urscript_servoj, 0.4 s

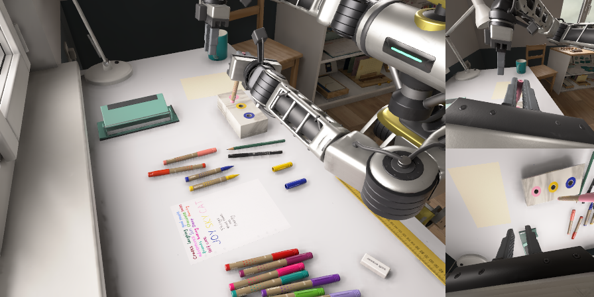R joints 109 85 -86 111 -82 100 -151, 374 -402 171, 17 5 -98, 4 100 5, 24. L joints 78 3 -85 90 136 -19 107, 337 -271 192, -22 -97 -11, -94 24 -24, 12. Torso joints 244. Base. Camera 688 410 536, -30 -71 -64, -91 41 -3
servoj([1.8972, 1.4914, -1.5013, 1.9369, -1.4366, 1.7536, -2.6319]) # right
rq_move(200) # right
servoj([1.3636, 0.0465, -1.4850, 1.5644, 2.3791, -0.3398, 1.8754]) # left
rq_move(227) # left
set_torso([0.244])
set_base([0.000, 0.000, 0.0000])

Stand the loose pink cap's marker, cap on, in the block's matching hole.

servoj([1.8936, 1.5187, -1.4965, 1.9435, -1.4967, 1.7625, -2.6684]) # right
servoj([1.2513, -0.1103, -1.4664, 1.4173, 2.4402, -0.2458, 1.9343]) # left
rq_move(254) # left
set_base([0.000, 0.000, 0.0004])
